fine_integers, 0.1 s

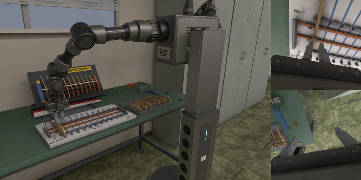R 493 -386 1139, 0 0 -100, 13 -99 0, 110. L 193 769 894, -1 1 -100, 15 -99 -1, 18. Base. Camera -877 933 1383, 82 -50 -29, -52 -85 0
49253,-38615,113863,31322,2047,-3,11000,19330,76855,89362,-31264,-2437,108,1820,0,0,0

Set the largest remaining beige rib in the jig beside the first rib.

49245,-38632,113858,31328,2047,-1,11000,19935,72509,90041,-31345,-2445,198,2120,-1,0,3
